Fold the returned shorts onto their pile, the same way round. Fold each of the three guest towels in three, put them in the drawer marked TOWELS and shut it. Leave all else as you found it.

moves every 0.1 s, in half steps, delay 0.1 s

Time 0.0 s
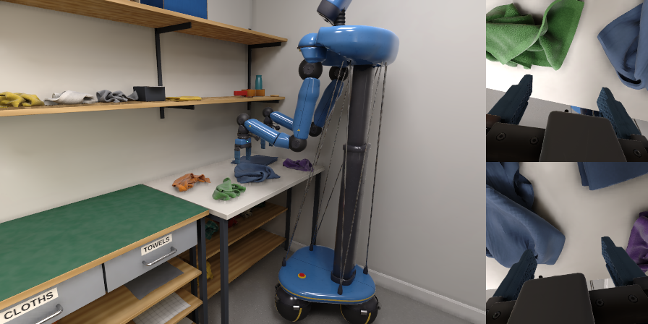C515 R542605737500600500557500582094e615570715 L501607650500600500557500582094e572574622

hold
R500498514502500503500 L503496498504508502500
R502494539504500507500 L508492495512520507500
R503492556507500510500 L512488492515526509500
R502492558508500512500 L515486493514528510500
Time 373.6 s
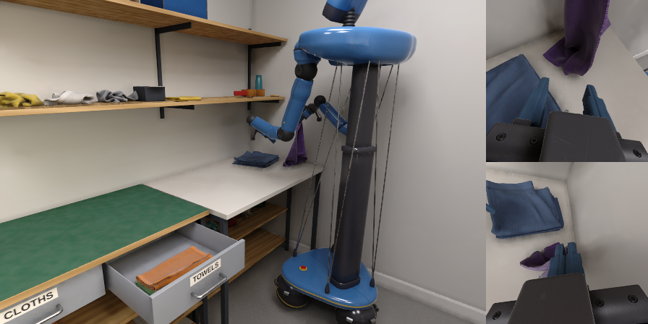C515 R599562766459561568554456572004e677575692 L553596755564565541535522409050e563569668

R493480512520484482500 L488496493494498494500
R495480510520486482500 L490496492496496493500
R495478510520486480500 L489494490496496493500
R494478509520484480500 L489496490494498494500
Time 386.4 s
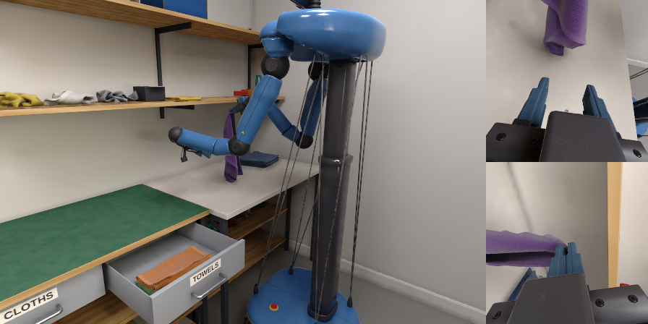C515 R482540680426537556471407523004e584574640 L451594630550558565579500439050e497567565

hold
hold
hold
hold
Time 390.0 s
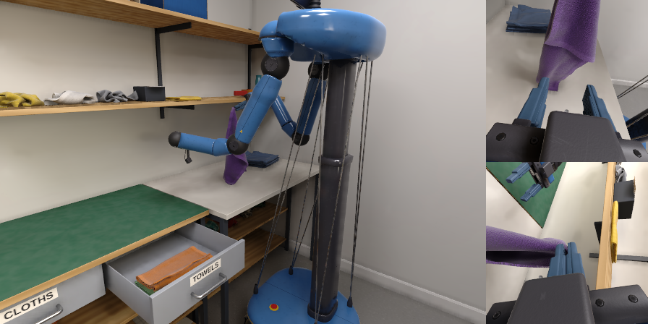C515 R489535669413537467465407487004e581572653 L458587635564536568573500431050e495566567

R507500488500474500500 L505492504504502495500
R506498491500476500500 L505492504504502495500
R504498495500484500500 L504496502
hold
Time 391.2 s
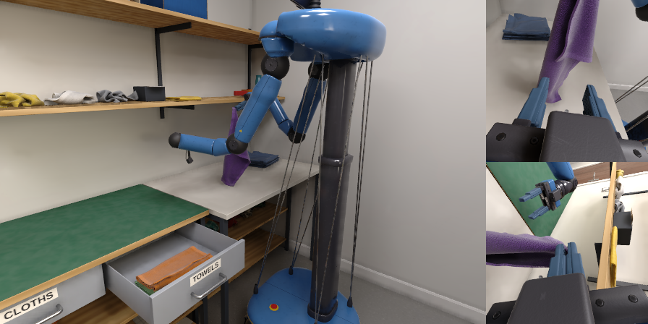C515 R491535666423537449469407479004e577570658 L460586637567531567571500430050e495565568

hold
hold
hold
hold
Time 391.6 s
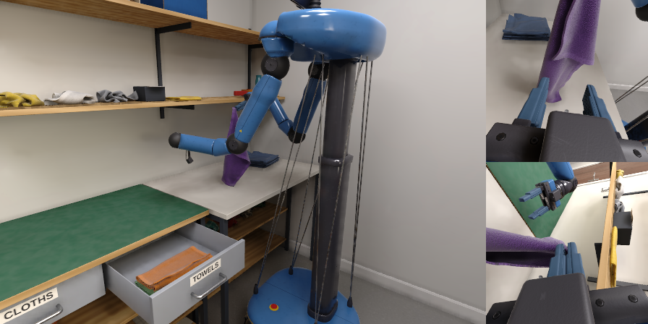C515 R491535666423537449469407479004e577570658 L460586637567531567571500430050e495565568

hold
hold
hold
hold
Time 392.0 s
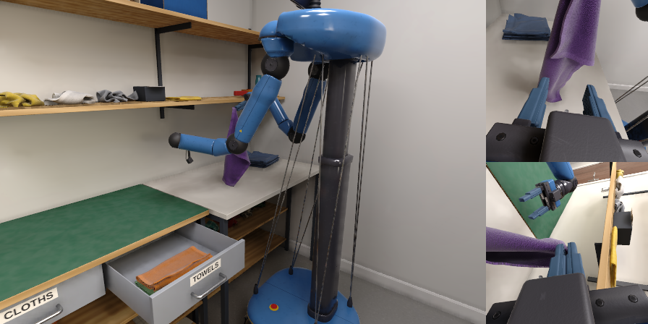C515 R491535666423537449469407479004e577570658 L460586637567531567571500430050e495565568

hold
hold
hold
hold
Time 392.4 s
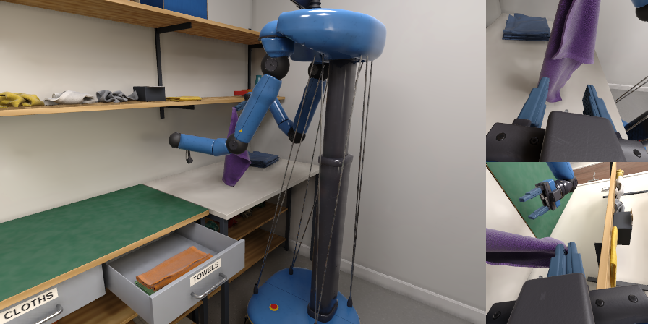C515 R491535666423537449469407479004e577570658 L460586637567531567571500430050e495565568

hold
hold
hold
hold
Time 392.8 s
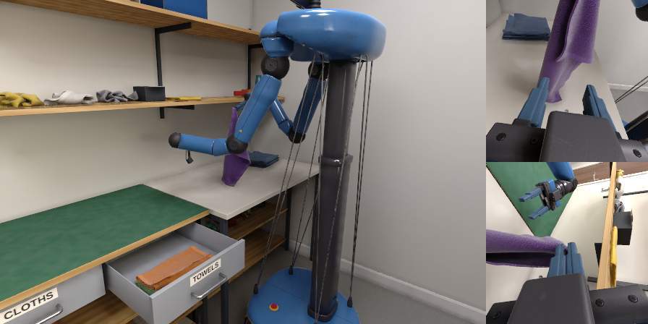C515 R491535666423537449469407479004e577570658 L460586637567531567571500430050e495565568

hold
hold
hold
hold
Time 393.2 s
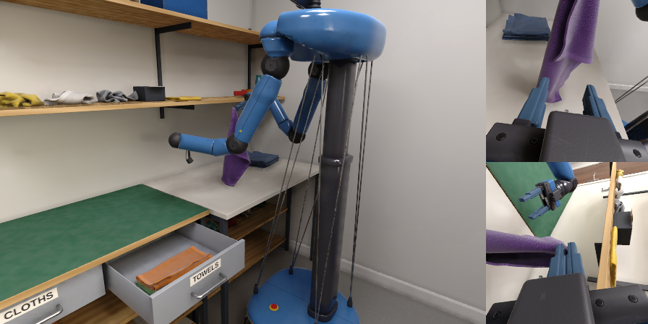C515 R491535666423537449469407479004e577570658 L460586637567531567571500430050e495565568

hold
hold
hold
hold
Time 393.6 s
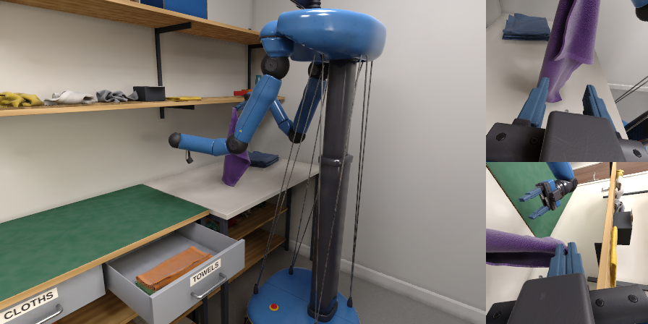C515 R491535666423537449469407479004e577570658 L460586637567531567571500430050e495565568

hold
hold
hold
hold
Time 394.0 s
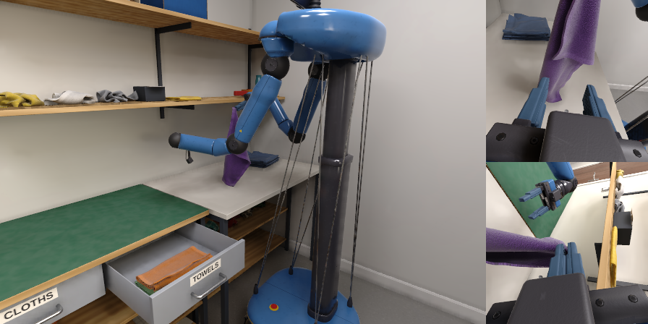C515 R491535666423537449469407479004e577570658 L460586637567531567571500430050e495565568

hold
L507498522502506499494
L513498542502510499500
L515498550500512500500
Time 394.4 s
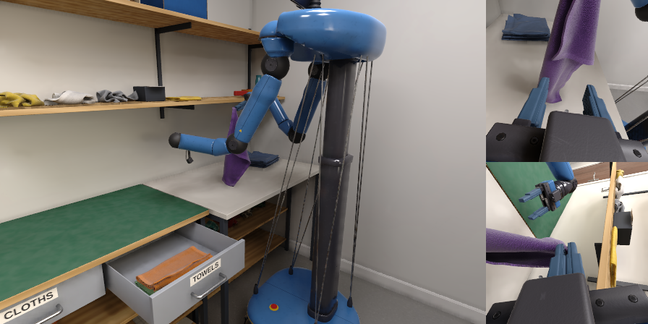C515 R491535666423537449469407479004e577570658 L460586638568531566570500428050e494565569

L515498550498512501500
L514498548498512501500
L517500544500512500500
L521504536500510500500
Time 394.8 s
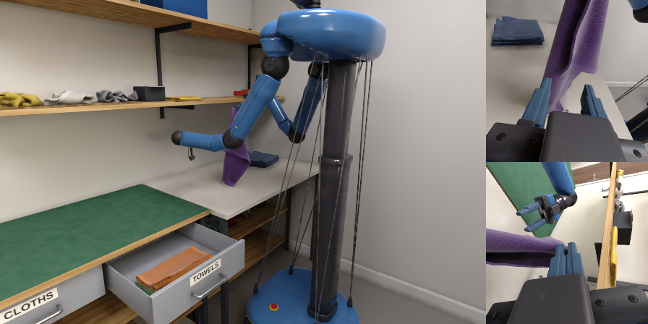C515 R491535667423537449469407479004e577570658 L463586649574531559563499422044e490561576

L527508528501510502500
L531508525501510502500
L530510524500510500500
L527510520500508500500
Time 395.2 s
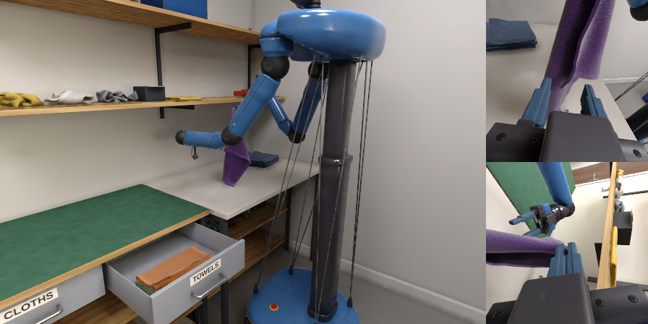C515 R491535666423537449469407479004e577570658 L469587657579531553556500417044e489558582

L526510519500506500500
L527510516500504500500
L526510514500504500500
L527510516500504500500
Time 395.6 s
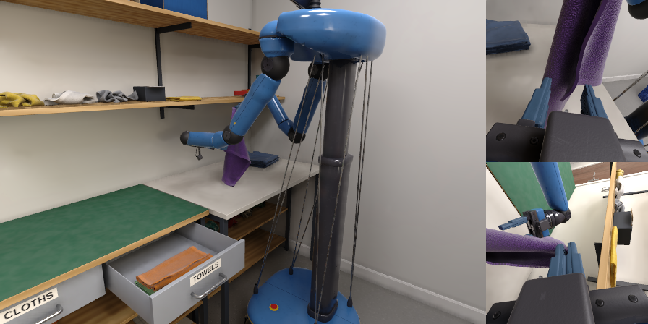C515 R491535666423537449469407479004e577570658 L475589661582531549551500414044e490558585

L524508515500504500500
L515504509
hold
hold
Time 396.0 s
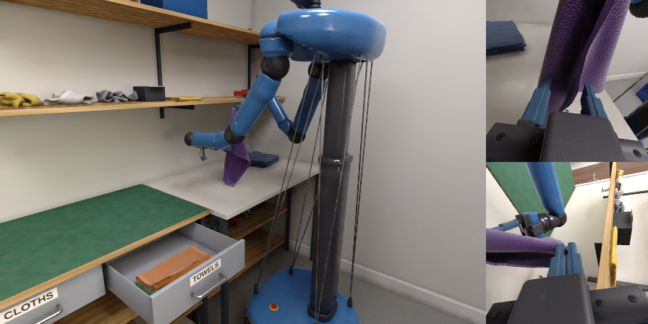C515 R491535666423537449469407479004e577570658 L480591664583531546549500413044e492558586

hold
hold
hold
hold
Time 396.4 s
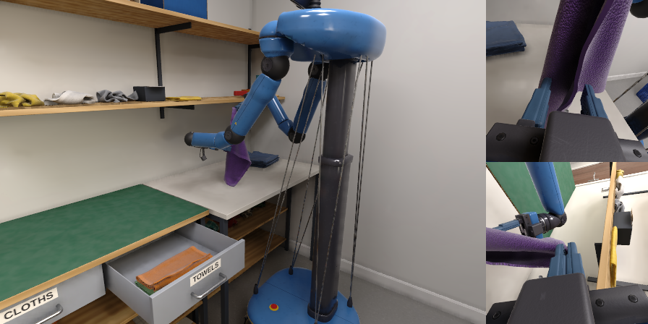C515 R491535666423537449469407479004e577570658 L480591664583531547549500413044e492558586

hold
hold
hold
hold
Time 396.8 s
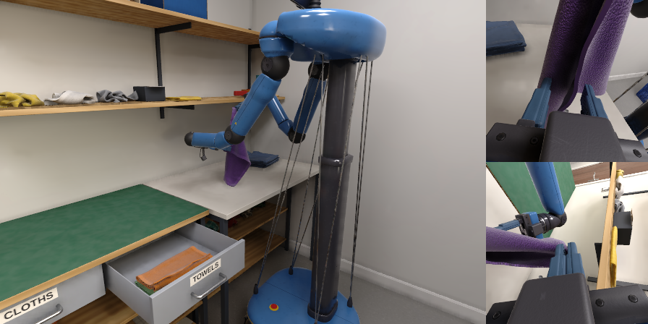C515 R491535666423537449469407479004e577570658 L480591664583531547549500413044e492558586

hold
hold
hold
hold
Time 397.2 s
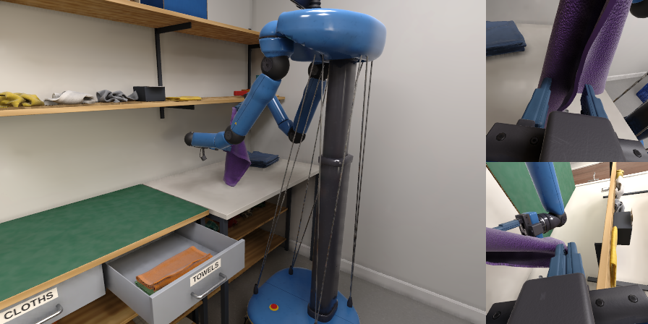C515 R491535666423537449469407479004e577570658 L480591664583531547549500413044e492558586

hold
hold
hold
hold
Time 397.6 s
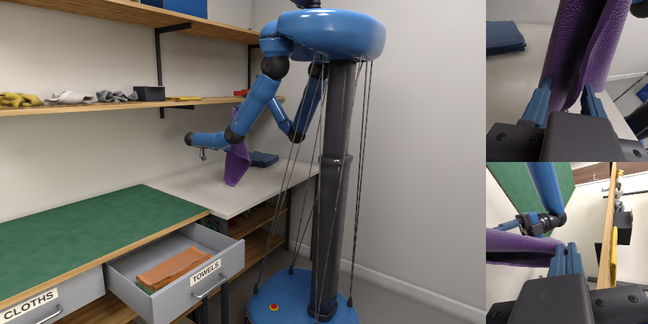C515 R491535666423537449469407479004e577570658 L480591664583531547549500413044e492558586

hold
hold
hold
hold
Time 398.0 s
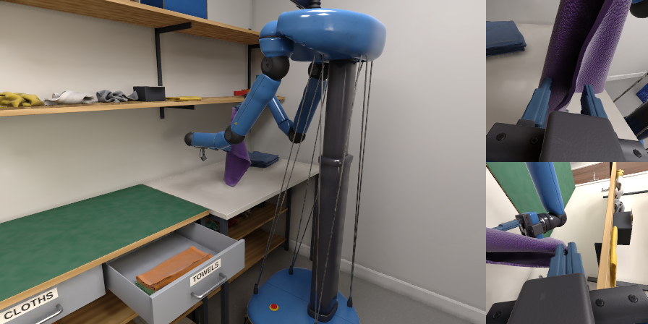C515 R491535666423537449469407479004e577570658 L480591664583531547549500413044e492558586

hold
hold
L501500497500500500478
hold
L500498500
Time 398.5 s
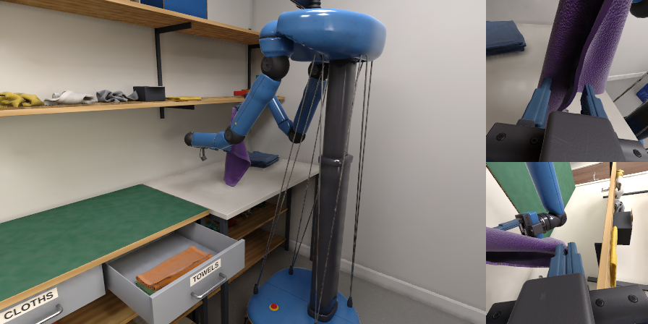C515 R491535666423537449469407479004e577570658 L480591664583531547549500413044e492558586

hold
hold
hold
hold
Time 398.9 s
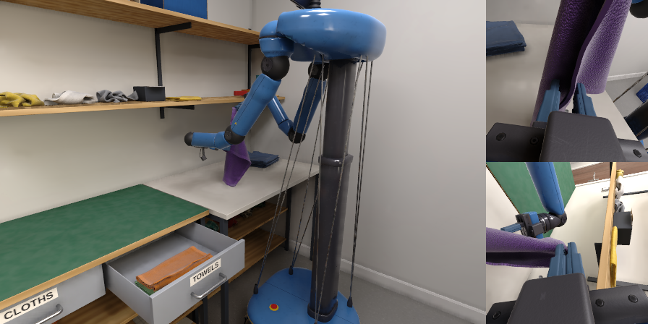C515 R491535666423537449469407479004e577570658 L480591664583531547549500413022e492558586

hold
hold
hold
hold
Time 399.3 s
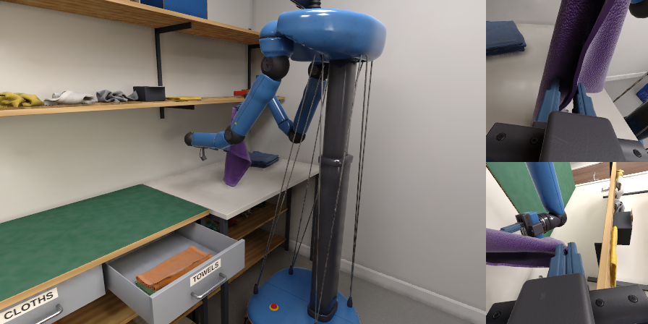C515 R491535666423537449469407479004e577570658 L480591664583531547549500413022e492558586

hold
hold
hold
hold
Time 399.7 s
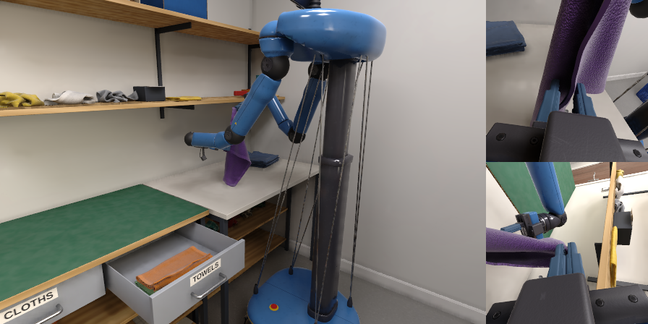C515 R491535666423537449469407479004e577570658 L480591664583531547549500413022e492558586

hold
hold
hold
hold
hold
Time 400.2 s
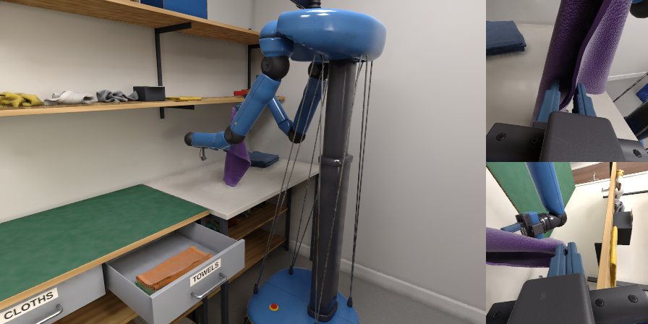C515 R491535666423537449469407479004e577570658 L480591664583531547549500413022e492558586

hold
hold
hold
hold
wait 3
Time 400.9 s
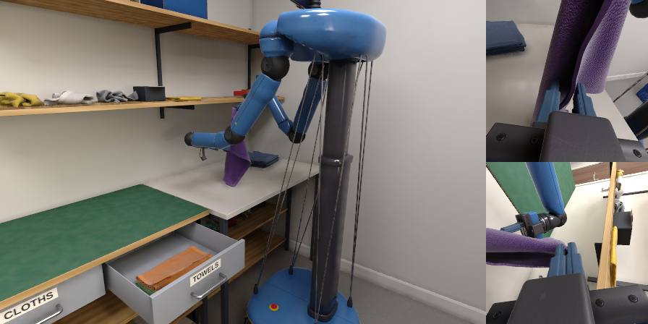C515 R491535666423537449469407479004e577570658 L480591664583531547549500413022e492558586

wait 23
L502500499500500500490
L502500499500500500490
L500500500500500500490
hold
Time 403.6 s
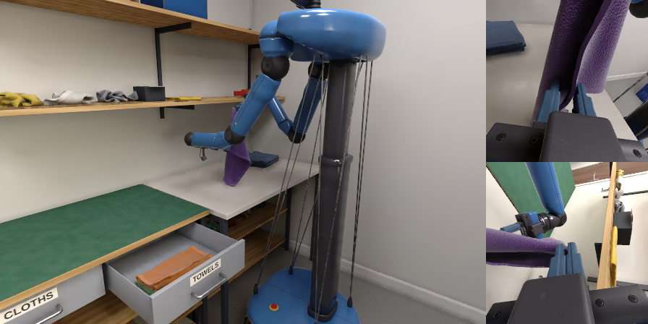C515 R491535666423537449469407479004e577570658 L480591664583531547549500413022e492558586

L500498500500500500491
L500498500500500500494
L502500499500500500494
L502500499500500500494
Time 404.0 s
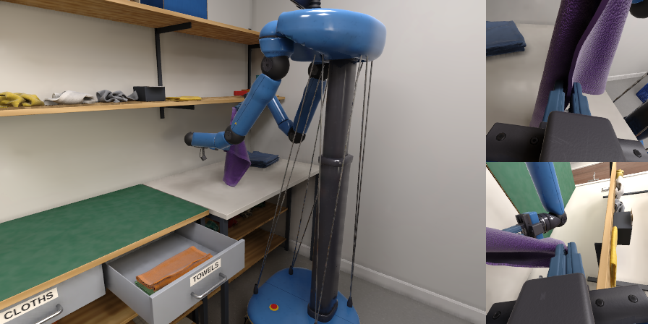C515 R491535666423537449469407479004e577570658 L480591664583531547549500413012e492558586

L500500500500500500495
hold
hold
hold
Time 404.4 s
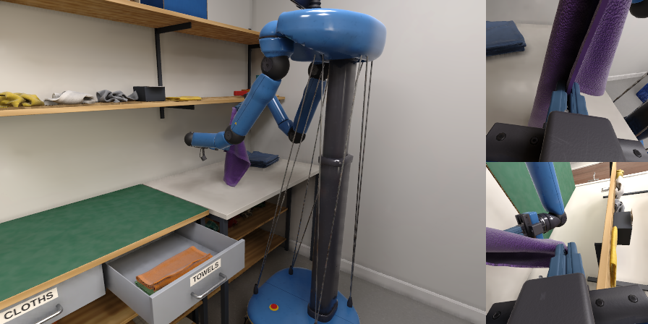C515 R491535666423537449469407479004e577570658 L480591664583531547549500413007e492558586

hold
hold
hold
hold
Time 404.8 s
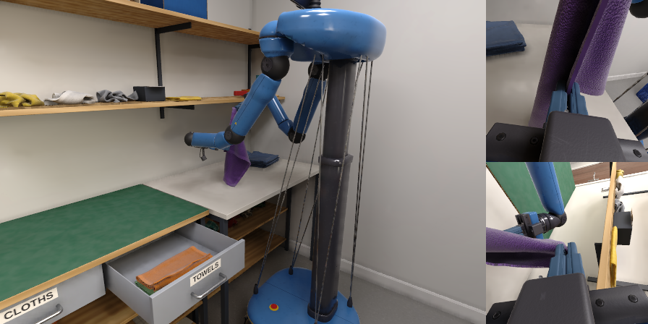C515 R491535666423537449469407479004e577570658 L480591664583531547549500413007e492558586

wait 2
R500500507500508500500 L492492495501496509500
R500500514500514500500 L486484493500490519500
R501500516500516500500 L486480490500486519500
R503500515500516500500 L485480488500486519500
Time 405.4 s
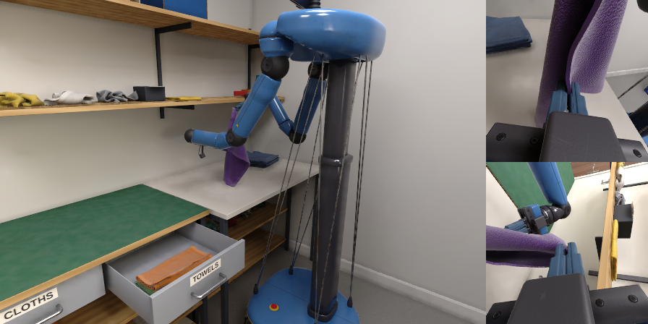C515 R491535669419537454467407482004e578571657 L478589663577538551553504415007e494560584

R503500515500516500500 L483482489501486521500
R501500516500516500500 L483482492501486521500
R499500517500516500500 L483482492500488519500
R499500517500518500500 L483482492500488519500
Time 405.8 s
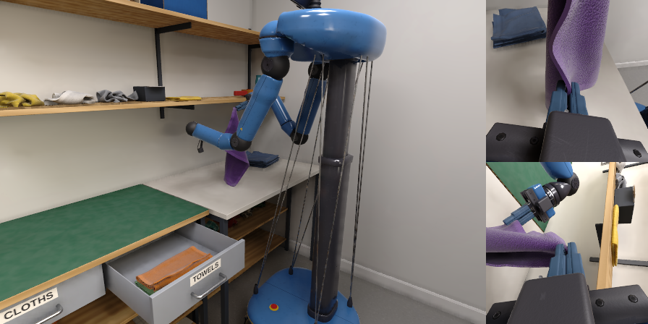C515 R491535672414537465465407486004e580572655 L474585661565549559561514422007e499564578

R501502516501518497500 L483482492500486519500
R501500516500516500500 L485482491500486519500
R500500514500516500500 L485484491500488519500
R500500514500516500500 L484482494501488521500
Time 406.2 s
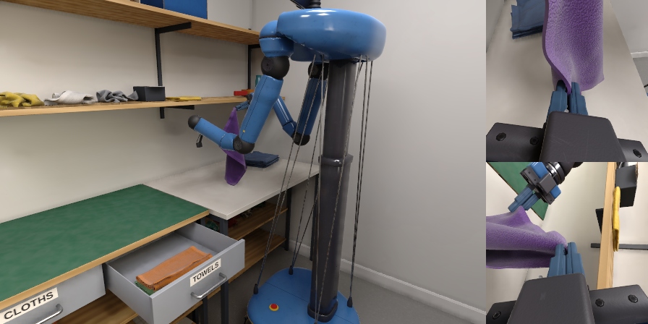C515 R491536676411538476463407491004e582572653 L470581659551557565566523428007e502567575

R500500514500516500500 L484482494501486521500
R498500516500516500500 L486482493500486519500
R500500514500516500500 L485482491500488519500
R500500514500516500500 L483482492501488521500
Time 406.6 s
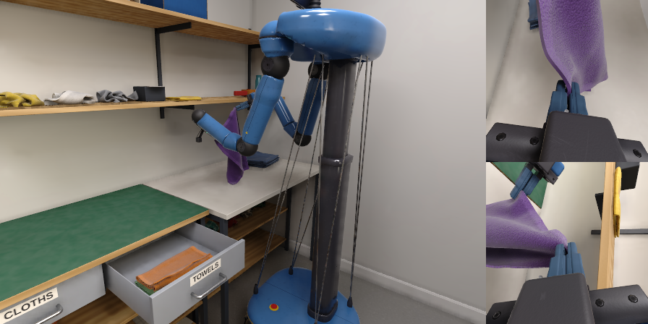C515 R491536679409538487462408495004e584573651 L467577657534564569568534435006e506569572

R498502516500516500500 L484482494501486521500
R497504514501516497500 L487480494500486519500
R499504513499516498500 L487478494500488519500
R497504514500516500500 L487480494500486519500
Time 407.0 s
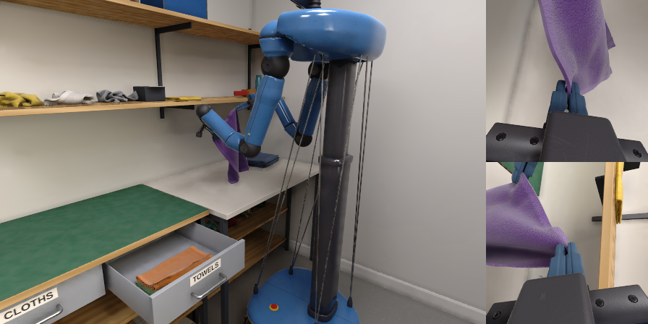C515 R490536683408539499461408500004e585573650 L463573656517567572568545442006e509570570

R497504514500516500500 L487480494501486521500
R499502513500516500500 L487478494501488521500
R499504513500516500500 L487478494500488519500
R498504511500518500500 L487478494500486519500
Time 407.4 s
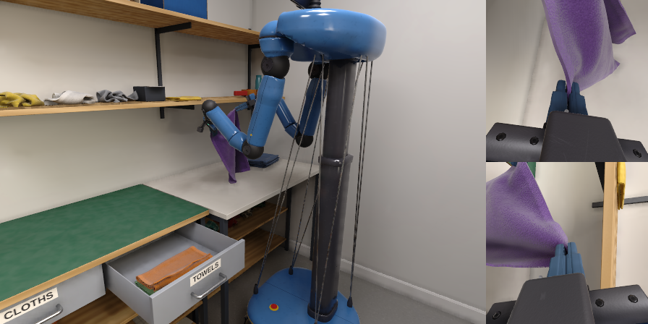C515 R490537686409539510461408505004e586574648 L460568654499568573566555449006e512571569

R496506512500518500500 L485476495501486521500
R495506510502516499500 L486476497501486521500
R495506510502516499500 L489478498500486519500
R495506510500516500500 L489478498500486519500
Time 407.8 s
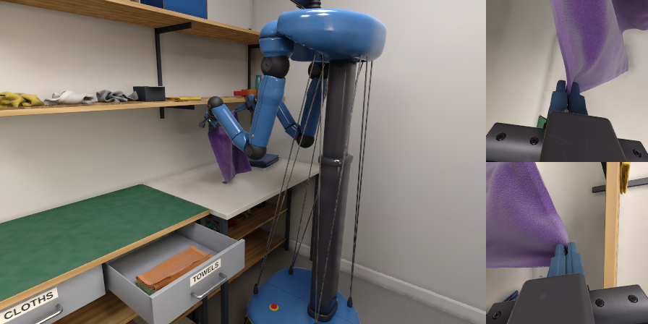C515 R489539688411540522462408510004e587574646 L457563653481566573562565457006e515572568

R495506510499516498500 L489476498501488521500
R495506510500516500500 L489476498501488521500
R495506510500516500500 L491476497500486519500
R495506510500516500500 L491474497500486519500
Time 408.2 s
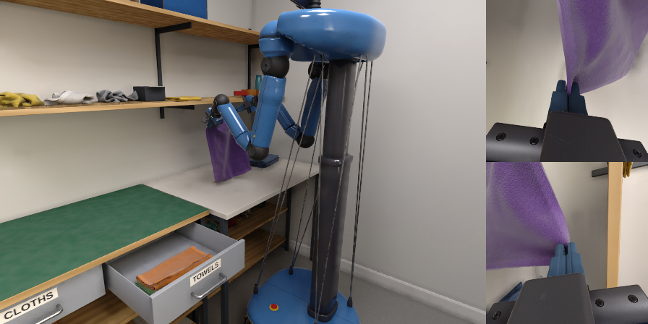C515 R487540691414540532463408515004e587574645 L454558653464562570555574463006e518572567

R494506509500516500500 L489476498501486521500
R494508509500516500500 L490476499501486521500
R494508509500516500500 L490474499501488521500
R494508509500516500500 L489474498501488521500
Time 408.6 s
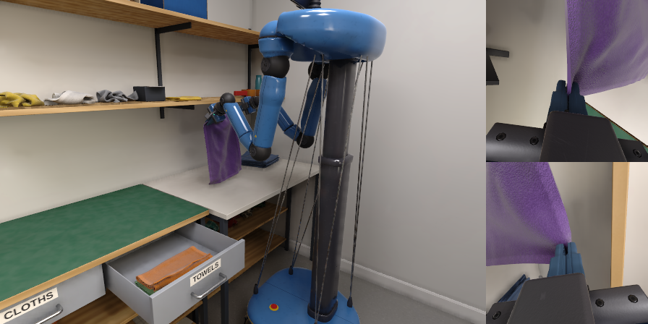C515 R486542693419540543465408519004e586574644 L452553652448555566547582469006e521573567

R494508509500516500500 L489474498500486519500
R494506509500516500500 L490474499500486519500
R494508509499516498500 L490474499501486521500
R494508509499516498500 L492478498500488519490
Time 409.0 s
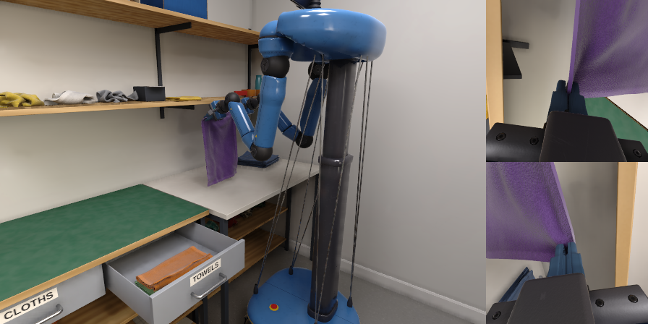C515 R484544695425540552467409524004e584574643 L450547652434545560537589473006e522573567

L496486498500492512500
hold
hold
hold
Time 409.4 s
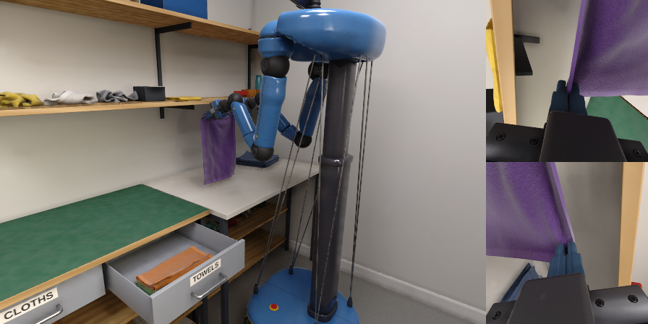C515 R484545696428541556468409526004e583573644 L449545652428540557532592475005e523573567

hold
R500500500
hold
hold
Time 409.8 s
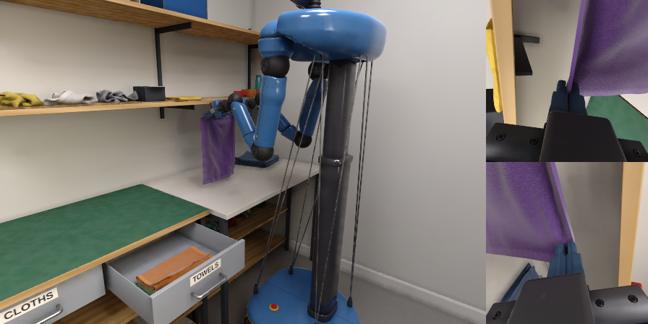C515 R484545696428541556468409526004e583573644 L449545652428540557532591475005e523573567

hold
hold
hold
hold
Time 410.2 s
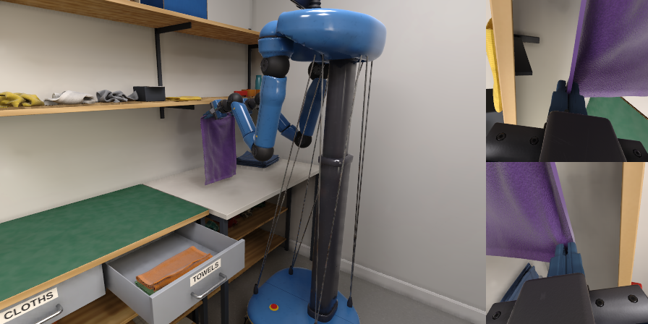C515 R484545696428541556468409526004e583573644 L449545652428540557532591475005e523573567

hold
hold
hold
hold
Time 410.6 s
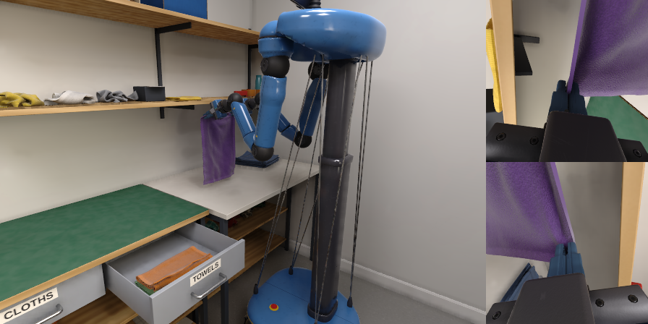C515 R484545696428541556468409526004e583573644 L449545652428540557532591475005e523573567

hold
hold
hold
hold
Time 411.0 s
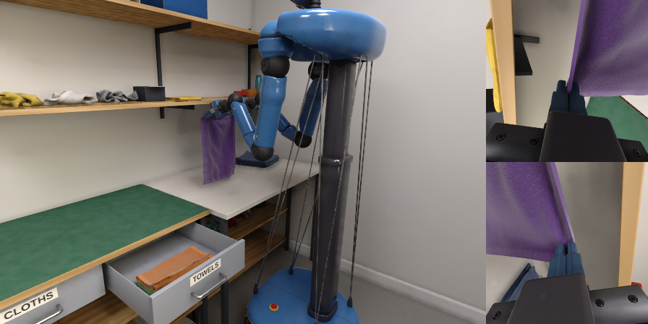C515 R484545696428541556468409526004e583573644 L449545652428540557532591475005e523573567

hold
hold
hold
hold
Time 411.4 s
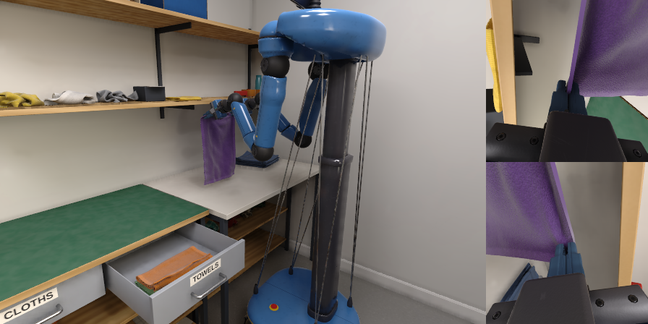C515 R484545696428541556468409526004e583573644 L449545652428540557532591475005e523573567

hold
hold
hold
hold
